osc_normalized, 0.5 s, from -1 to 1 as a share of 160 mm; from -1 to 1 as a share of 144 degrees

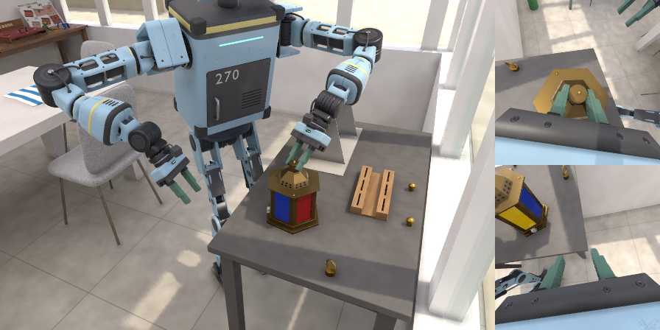R 382 -346 174, 47 35 -81, 59 -81 -1, 50. L 465 -33 204, 7 -66 -75, -99 -12 1, 31. Base. Camera 1179 -611 806, -72 42 -55, 52 85 -4

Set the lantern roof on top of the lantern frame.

[0.000, 0.000, 0.000, 0.000, 0.000, 0.000, 0.10, -0.003, 0.000, -0.048, 0.000, 0.000, 0.000, 0.64, 0.000, 0.000, 0.000]
